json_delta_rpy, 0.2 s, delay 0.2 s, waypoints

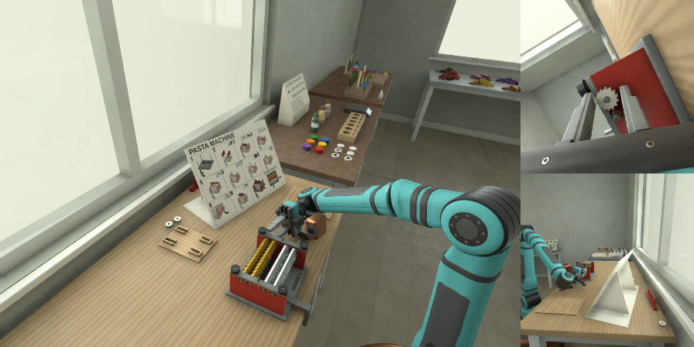R 591 -95 79, 29 96 -7, -26 1 -96, 33. Base. Camera 358 577 740, 34 -78 -53, -90 -43 6

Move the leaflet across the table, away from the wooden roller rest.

{"arm": {"position": {"x": -0.1, "y": -27.8, "z": 0.8}, "rotation": {"roll": -0.2, "pitch": 0.0, "yaw": 0.5}, "grip": 0.28}, "base": {"forward": -0.1, "left": 0.5, "turn_left": 0.0}}
